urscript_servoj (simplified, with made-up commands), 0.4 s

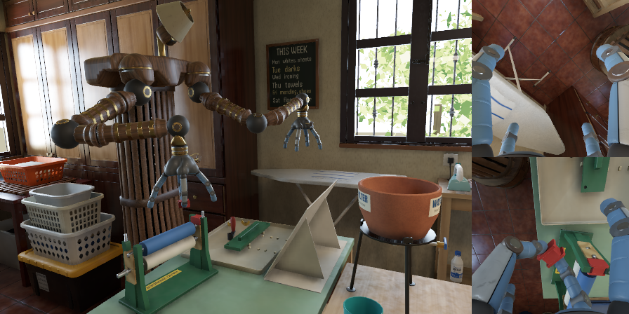R joints 88 71 -97 121 70 -94 78, 508 -467 228, 0 1 -100, 71 -71 0, 22, tips 0 -21 178, 115 0 177, 0 21 178, -120 0 175. L joints -14 66 75 100 -67 -108 13, 607 564 299, 0 0 -100, 4 -100 0, 195, tips 0 110 179, 110 0 179, 0 -110 179, -110 0 179. Torso joints 521. Base. Camera 1314 -1426 596, -50 85 -17, 86 51 -4
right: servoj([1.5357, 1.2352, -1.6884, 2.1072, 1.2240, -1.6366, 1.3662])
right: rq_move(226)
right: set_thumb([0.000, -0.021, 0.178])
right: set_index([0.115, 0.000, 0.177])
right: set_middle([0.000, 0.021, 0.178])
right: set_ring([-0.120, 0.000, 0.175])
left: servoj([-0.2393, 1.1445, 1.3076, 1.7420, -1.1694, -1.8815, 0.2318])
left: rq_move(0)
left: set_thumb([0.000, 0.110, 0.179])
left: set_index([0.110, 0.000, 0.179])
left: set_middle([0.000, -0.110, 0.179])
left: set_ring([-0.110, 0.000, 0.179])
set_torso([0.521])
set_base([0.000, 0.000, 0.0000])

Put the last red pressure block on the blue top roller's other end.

right: servoj([1.6017, 1.2593, -1.6135, 1.9593, 1.2640, -1.6502, 1.4018])
right: rq_move(245)
right: set_thumb([0.000, -0.009, 0.172])
right: set_index([0.116, 0.000, 0.177])
right: set_middle([0.000, 0.005, 0.169])
right: set_ring([-0.117, 0.000, 0.176])
left: servoj([-0.2390, 1.1440, 1.3079, 1.7409, -1.1688, -1.8804, 0.2327])
set_base([0.000, 0.000, 0.0002])
